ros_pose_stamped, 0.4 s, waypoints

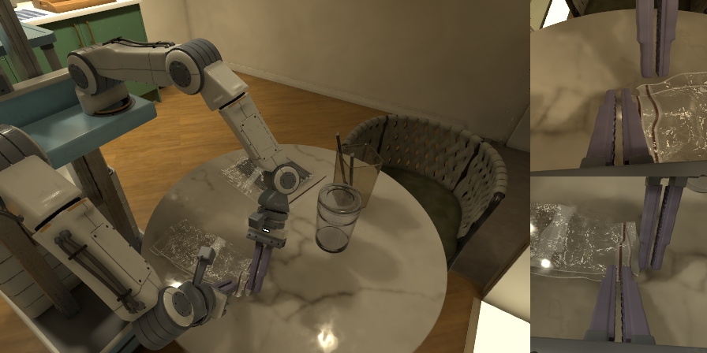R 803 37 799, -12 68 -72, 98 18 0, 5. L 839 76 782, 14 -64 -75, -98 -19 -2, 6. Camera 1072 -223 1411, -43 63 -64, 83 56 0
right_pose: {position: {x: 0.8032, y: 0.0371, z: 0.7991}, orientation: {x: -0.596, y: -0.711, z: -0.238, w: 0.287}}
right_gripper: {position: 0.0051}
left_pose: {position: {x: 0.8391, y: 0.0762, z: 0.7823}, orientation: {x: 0.720, y: -0.598, z: 0.278, w: 0.216}}
left_gripper: {position: 0.0060}

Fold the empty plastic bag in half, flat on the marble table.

right_pose: {position: {x: 0.8009, y: 0.0431, z: 0.7820}, orientation: {x: -0.596, y: -0.711, z: -0.239, w: 0.287}}
right_gripper: {position: 0.0076}
left_pose: {position: {x: 0.8386, y: 0.0763, z: 0.7653}, orientation: {x: 0.721, y: -0.597, z: 0.278, w: 0.215}}
left_gripper: {position: 0.0080}
